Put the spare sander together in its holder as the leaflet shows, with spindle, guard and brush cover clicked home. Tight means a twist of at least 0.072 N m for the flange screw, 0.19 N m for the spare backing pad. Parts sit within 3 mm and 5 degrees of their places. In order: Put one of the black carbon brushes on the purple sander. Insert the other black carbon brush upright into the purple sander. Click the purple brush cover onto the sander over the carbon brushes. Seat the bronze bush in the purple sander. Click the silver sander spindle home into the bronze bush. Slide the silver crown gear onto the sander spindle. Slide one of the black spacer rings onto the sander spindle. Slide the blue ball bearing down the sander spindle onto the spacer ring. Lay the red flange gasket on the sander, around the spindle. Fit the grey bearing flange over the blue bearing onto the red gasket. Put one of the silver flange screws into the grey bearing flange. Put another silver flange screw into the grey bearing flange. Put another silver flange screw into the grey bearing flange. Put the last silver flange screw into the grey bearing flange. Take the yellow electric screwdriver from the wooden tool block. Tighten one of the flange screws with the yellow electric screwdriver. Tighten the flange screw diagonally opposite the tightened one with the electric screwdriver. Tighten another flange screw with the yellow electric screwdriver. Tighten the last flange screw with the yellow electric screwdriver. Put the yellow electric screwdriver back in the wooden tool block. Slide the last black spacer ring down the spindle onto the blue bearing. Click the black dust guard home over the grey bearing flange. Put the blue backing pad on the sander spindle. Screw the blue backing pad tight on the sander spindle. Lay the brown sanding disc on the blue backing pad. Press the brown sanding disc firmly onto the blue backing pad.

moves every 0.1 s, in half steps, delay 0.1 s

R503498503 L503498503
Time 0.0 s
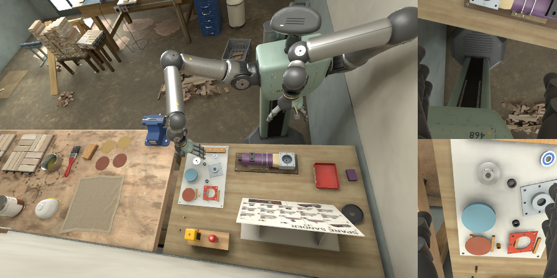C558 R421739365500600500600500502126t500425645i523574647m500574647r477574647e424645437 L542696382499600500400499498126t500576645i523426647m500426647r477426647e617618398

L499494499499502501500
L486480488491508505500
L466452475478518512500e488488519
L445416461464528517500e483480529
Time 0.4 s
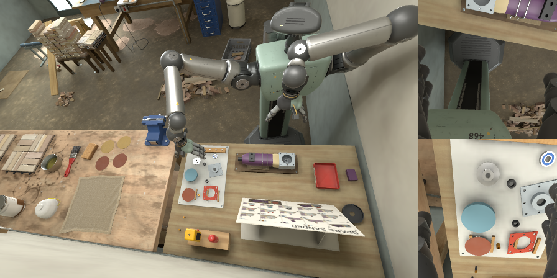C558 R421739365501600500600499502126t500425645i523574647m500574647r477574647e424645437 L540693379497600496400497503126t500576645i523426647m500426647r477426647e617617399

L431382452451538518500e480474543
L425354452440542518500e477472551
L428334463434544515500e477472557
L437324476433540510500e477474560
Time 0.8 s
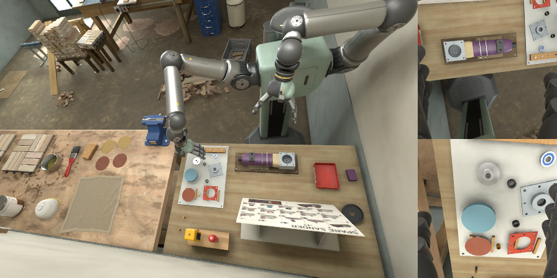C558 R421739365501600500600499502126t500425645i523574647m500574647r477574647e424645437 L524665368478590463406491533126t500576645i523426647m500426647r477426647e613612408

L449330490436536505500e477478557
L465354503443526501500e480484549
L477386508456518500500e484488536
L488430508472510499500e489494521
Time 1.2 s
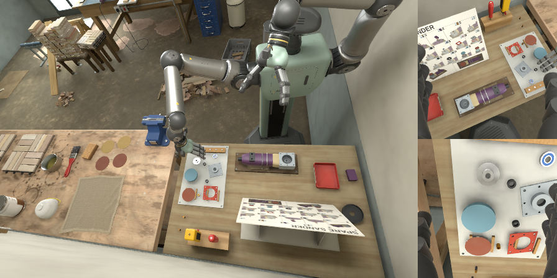C558 R421739365501600500600499502126t500425645i523574647m500574647r477574647e424645437 L513631366464567435417509555126t500576645i523426647m500426647r477426647e608607421

L497470506486504499500
L501492501
hold
hold
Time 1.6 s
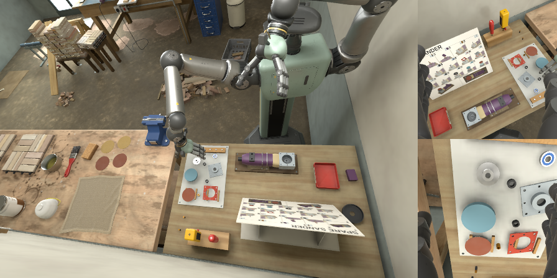C558 R421739365501600500600499502126t500425645i523574647m500574647r477574647e424644437 L512625366462561430419515557126t500576645i523426647m500426647r477426647e607606424

hold
hold
L504498504
L505498506
L505498506
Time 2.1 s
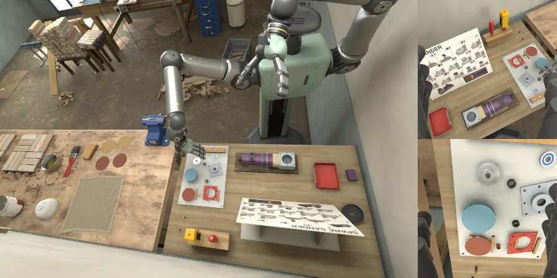C558 R421739365501600500600499502126t500425645i523574647m500574647r477574647e424644437 L512625366462561430419515556126t500576645i523426647m500426647r477426647e607606424

hold
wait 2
Ri500505498r500505498
Ri500514493r500514493
Ri500523487r500523487
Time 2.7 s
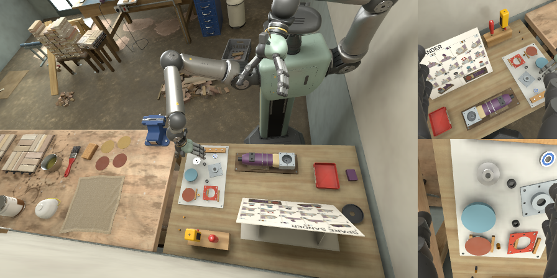C558 R421739365501600500600499502126t500425645i523574646m500574647r477574646e424644437 L513625367462561430419515556126t500576645i523426647m500426647r477426647e608606424

hold
Ri500513491r500513491
Ri500510492r500510492
hold
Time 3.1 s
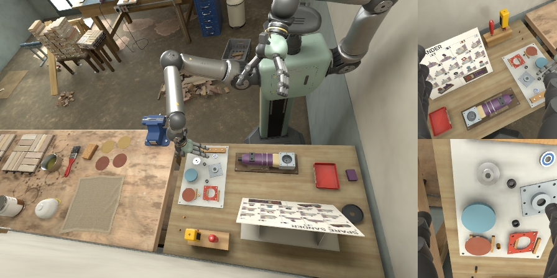C558 R421739365501600500600499502126t500425645i523596635m500574647r477596635e424644437 L513625367462561430419515556126t500576645i523426647m500426647r477426647e608606424

hold
R501494501t500502500m500499500
R501490501t500505500m500495500
Rt500508500m500492500
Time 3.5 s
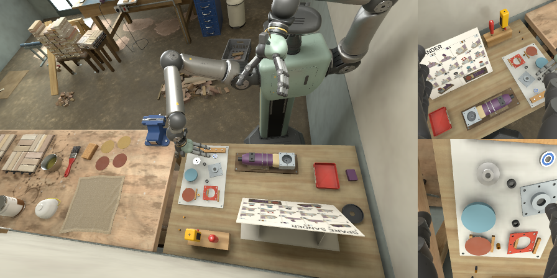C558 R421738365501600500600499502126t500425645i523602629m500573647r477602629e424644437 L513625367462561430419515556126t500576645i523426647m500426647r477426647e608606424

Rt500510500m500490500
Rt500511500m500489500
Rt500509500m500489500
Rt500507499m500489499
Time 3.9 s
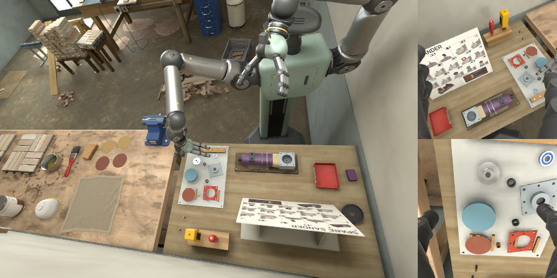C558 R421738365501600500600499502110t500435645i523603629m500562647r477603629e424644437 L513625367462561430419515556126t500576645i523426647m500426647r477426647e608606424

Rt500506499m500489499
R504496504t500506500m500489500
Rt500507500m500489500
R503496503t500508500m500489500
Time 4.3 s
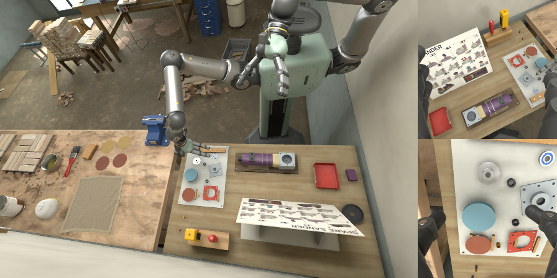C558 R421738365501600500600499502089t500443645i523603629m500549646r477603629e424644437 L513625367462561430419515556126t500576645i523426647m500426647r477426647e608606424

R503496503t500509500m500488500
Rt500509500m500488500
Rt500509500m500488500
Rt500509500m500488500
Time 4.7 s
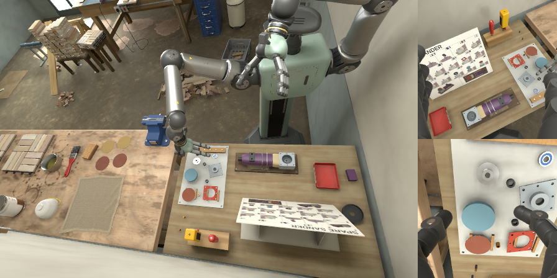C558 R421737365501600500600499502068t500451645i523603629m500536647r477603629e424644437 L513625367462561430419515556126t500576645i523426647m500426647r477426647e608606424

Rt500509500m500488500
Rt500509500m500489500
Rt500510500m500495500
Rt500511500m500495500
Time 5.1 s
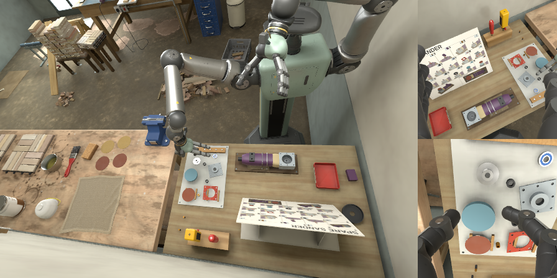C558 R421737365501600500600499502045t500460645i523603629m500523647r477603629e424644437 L513625367462561430419515556126t500576645i523426647m500426647r477426647e608606424

Rt500512500
Rt500513499m500498500
Rt500503499m500496499
R501492501t500513496i500496503m500480492r500496503 L503492503
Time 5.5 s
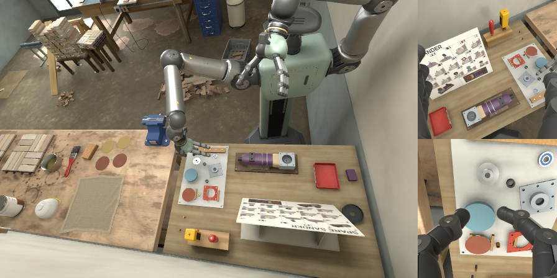C558 R421737365501600500600499502030t500471645i523603629m500519647r477603629e424644437 L513625367462561430419515556126t500576645i523426647m500426647r477426647e608606424

R501478501t500502500i500501500m500500501r500501500e500482497 L503478503e497482500
R503464503t500504500m500504501e499466499 L504464504e500464497
R503452503t500499501i500502498m500507503r500502498e499456499 L504454504e499456499
R503444503t500502501m500505501e503454500 L504446504e493456504
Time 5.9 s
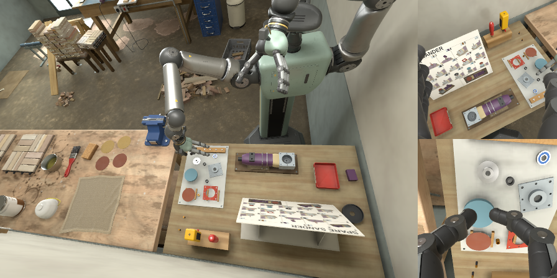C558 R421734365501600500600499502013t500479644i523601630m500510644r477601630e424640438 L512621367462561430419515556126t500576645i523426647m500426647r477426647e608602424

R501446501e503454500 L503448503e493458504
R503454503e500458497 L503454503e496460498
R503456503e500458497 L501456501e496460498
R501458501e500458497 L501458501e497458500
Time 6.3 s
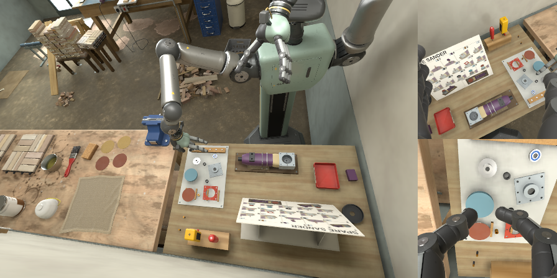C558 R421722365501600500600499502020t500480645i523602629m500517646r477602629e425630438 L513610367462561430419515557126t500576645i523426647m500426647r477426647e607593425

R501458501e500460497 L503458503e499458499
R503456503e499460499 L504456504e499458499
R503454503e500458500 L504456504e499458499
R503458503e499460499 L504460504e497460497
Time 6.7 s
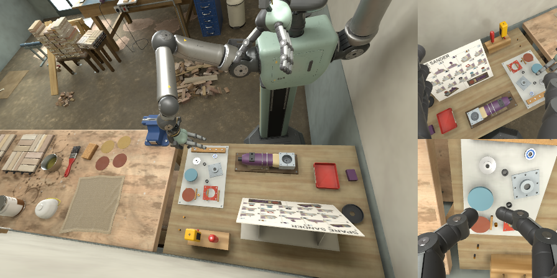C558 R421713365501600500600499502019t500480645i523602629m500517646r477602629e424621438 L513600367462561430419515557126t500576645i523426647m500426647r477426647e607583425

R503468503e497464497 L503468503e502460493
R503482503e496478496 L503482503e502474493
Le499492496
hold
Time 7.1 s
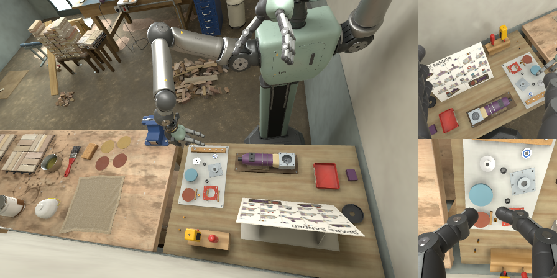C558 R421707366501600500600499502019t500480645i523602629m500517646r477602629e424613437 L513594367462561430419515556126t500576645i523426647m500426647r477426647e608575424

R501496501
L503496503
hold
B501497500
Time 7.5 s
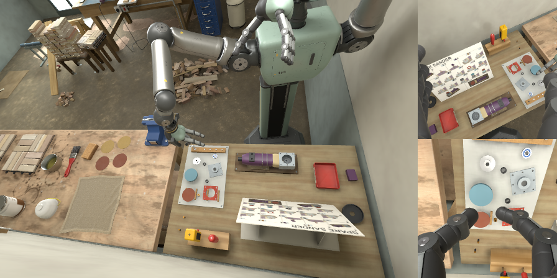C558 R421707365501600500600499502019t500480645i523602629m500517646r477602629e424613437 L513594367462561430419515556126t500576645i523426647m500426647r477426647e608575424

B502490501
B504481502
B506471503
B508462504
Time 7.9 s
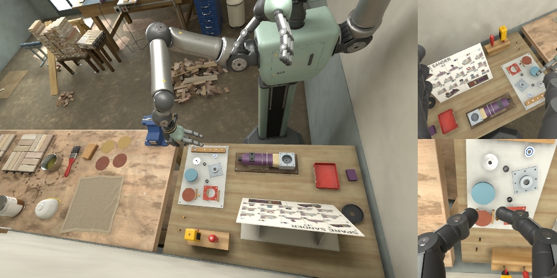C558 R419706364500600500600500503019t500480645i523602629m500517646r477602629e420613436 L510594366462561430419514556126t500576645i523426647m500426647r477426647e603575423

B509455504
B510451505
B510448505
B511445506
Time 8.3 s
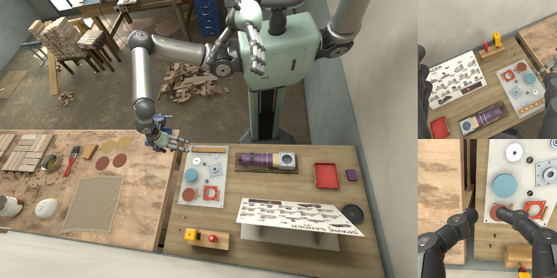C558 R400707358501600500600499504019t500480645i523602629m500517646r477602629e402613430 L491594361464561430418515555126t500576645i523426647m500426647r477426647e585576419

B511446506
B511449505
B510452504
B508458504
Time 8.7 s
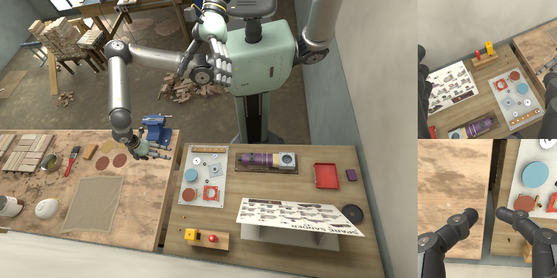C558 R378707350501600500600499506019t500480645i523602629m500517646r477602629e379613422 L469594354465561429417515554126t500576645i523426647m500426647r477426647e563575414

B507465504
B506473503
B504482502
B501491501
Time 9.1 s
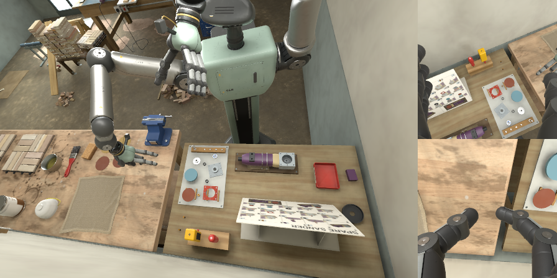C558 R364707344501600500600499507019t500480645i523602629m500517646r477602629e364613417 L455594350466561429416515553126t500576645i523426647m500426647r477426647e549575411

hold
hold
hold
hold
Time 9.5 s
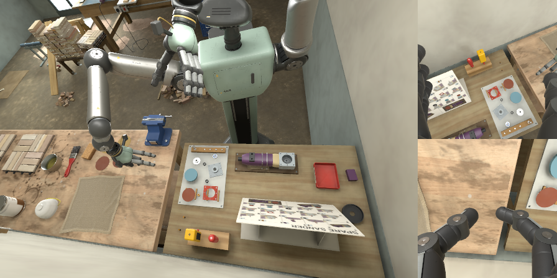C558 R362706344500600500600500507019t500480645i523602629m500517646r477602629e362613416 L454594350466561428416515553126t500576645i523426647m500426647r477426647e546575411

hold
L499500501
R501498501497502497500
R499496501496508493500
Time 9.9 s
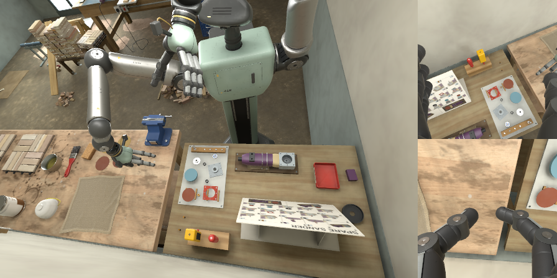C558 R362707344501600500600499507019t500480645i523602629m500517646r477602629e362613416 L453594349466561429416515553126t500576645i523426647m500426647r477426647e545575410

R493498498493516487500e490514515
R487500495489522480500
R485504492487524474500e481530529
R481508488486528467500e479536530
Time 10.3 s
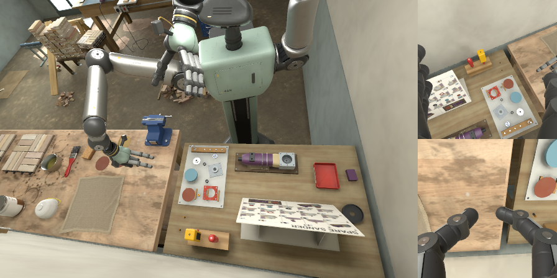C558 R360707343510599495599490497019t500480645i523602629m500517646r477602629e359617420 L454594349466561429416515553126t500576645i523426647m500426647r477426647e546575410

R479508486484528465500e478544529
R481508482483528461500e475554529
R484508480483528461500e478556523
R485510478484526463500
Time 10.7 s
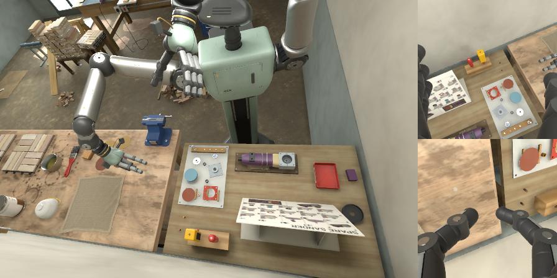C558 R357709339530594481592466481019t500480645i523602629m500517646r477602629e354626426 L453594349466561429416515553126t500576645i523426647m500426647r477426647e546575410

R487510477486522464500
R488508476486518467500
R492508477488514470500
R496506481490510474500
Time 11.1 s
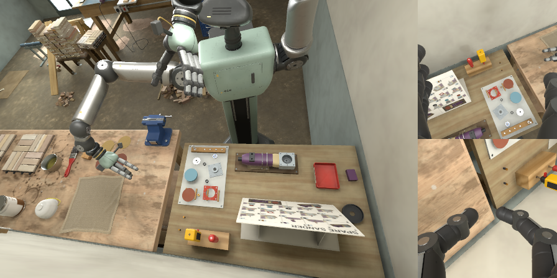C558 R353711333552577463572437471019t500480645i523602629m500517646r477602629e351637429 L453594349466561429416515553126t500576645i523426647m500426647r477426647e546576410

R499506484492508480500e492538494
R499502487493506487500e495532494
R500500494496502493500
hold
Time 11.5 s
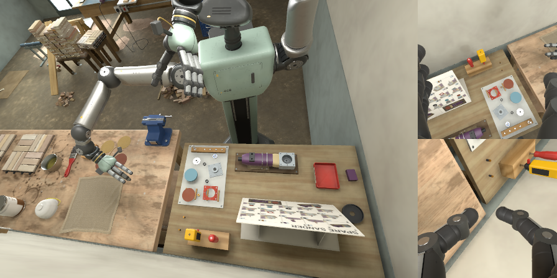C558 R352712328561566455559425470019t500480645i523602629m500517646r477602629e349645429 L453594349466561429416515553126t500576645i523426647m500426647r477426647e546575410

hold
hold
R504500502500502500500
R507506499503504497500
R514518495507504493500
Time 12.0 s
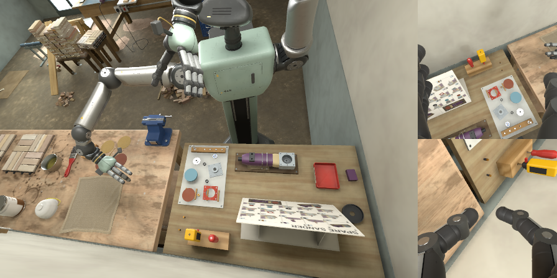C558 R352712328561564455558424471019t500480645i523602629m500517646r477602629e349646429 L453594349466561429416515553126t500576645i523426647m500426647r477426647e546576411

R524532491512506489500 L503498503
R536544486519510485500e497538470
R547552481523512484500e497546465
R562560475528512483500e499550455
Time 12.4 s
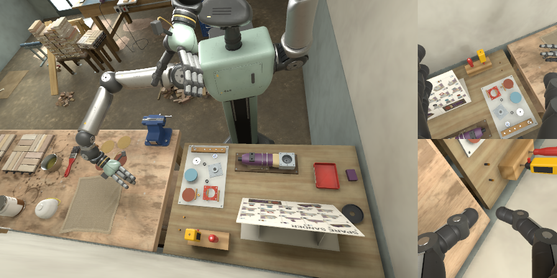C558 R357719325564564457550423460019t500480645i523602629m500517646r477602629e348651425 L453594349466561429416515553126t500576645i523426647m500426647r477426647e546576411

R576564470533512483500
R589564467539512483500
R598562464542510486500e514544421
R605554463543508493500e522534414
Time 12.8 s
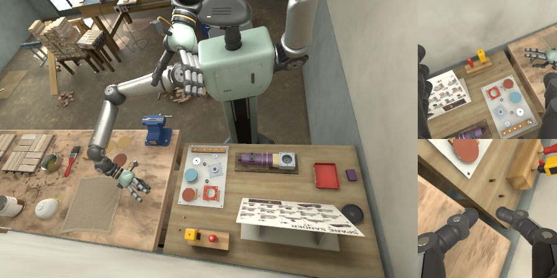C558 R373733319570564467535430438019t500480645i523602629m500517646r477602629e349662413 L453594349466561428416515553126t500576645i523426647m500426647r477426647e546576411

R618548456548508499500e532528396
R613538460546506506500e539516393
R602524466543506512500e545500396
R593512465542508521500e552486394
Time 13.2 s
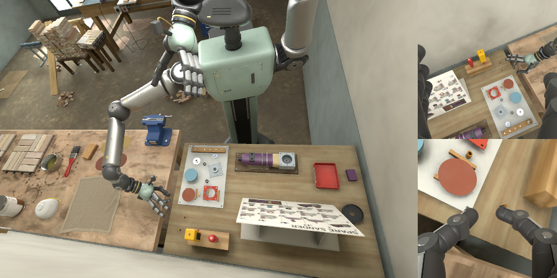C558 R395744311569571486530454416019t500480645i523602629m500517646r477602629e355667393 L453594349466561429416515553126t500576645i523426647m500426647r477426647e546575411

R578500466536508530500e558474400
R555494465527508535500e563466412
R530494456516508537500e564456419
R508494444506504538500e568454423
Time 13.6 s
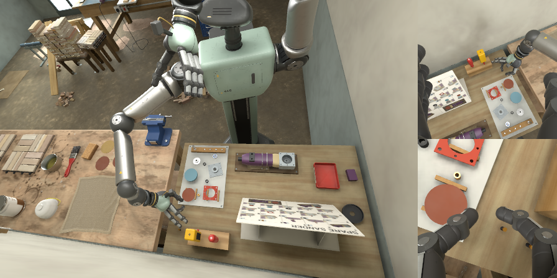C558 R412746303554584504530485406019t500480645i523602629m500517646r477602629e367662372 L454594349466561429416515553126t500576645i523426647m500426647r477426647e546575411

R491488437497502538500e569456436
R484480439493504537500e563454450
R478468441492504535500e561454457
R475462447490504534500e554462467
